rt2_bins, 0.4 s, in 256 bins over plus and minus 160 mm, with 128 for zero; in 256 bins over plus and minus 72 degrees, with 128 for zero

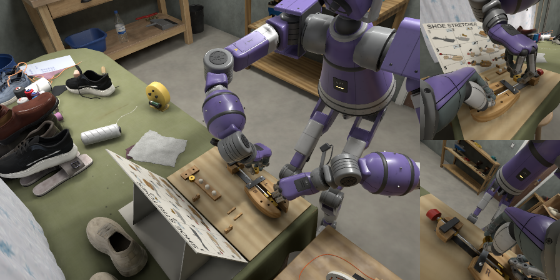R 446 -65 824, -4 0 -100, -100 8 4, 12, tips 15 32 124, 24 59 125, 6 60 125, -10 42 56. L 458 33 802, -11 -48 -87, -88 45 -14, 0, tips 15 -42 124, 21 -52 126, 4 -49 125, -12 -48 120. Base. Camera 1008 325 1595, -50 -53 -68, -67 74 -8

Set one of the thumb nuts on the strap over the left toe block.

0 125 141 120 128 128 149 254 128 128 128 128 128 128 128 128 128 128 128 128 128 128 128 128 128 128 255 128 128 128 128 128 128 128 128 128 128 128 128 128 128 128
